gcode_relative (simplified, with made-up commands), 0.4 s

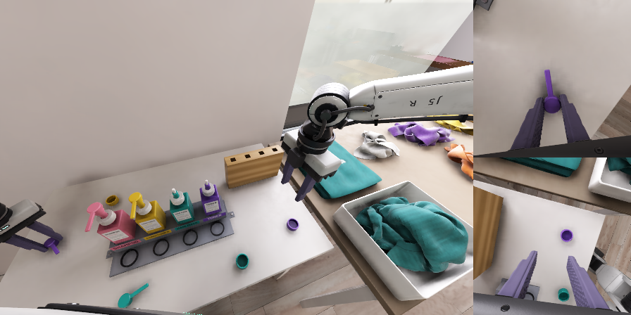R 430 -130 197, 0 0 -100, -86 -50 0, 54. L 263 633 25, 0 0 -100, -90 45 0, 29. Base. Camera 151 8 587, 71 7 -71, 10 -100 0

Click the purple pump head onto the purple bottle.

T2 G91 G1 X1.9 Y-7.5 Z80.3 A0.0 B0.0 C0.0 S18.6
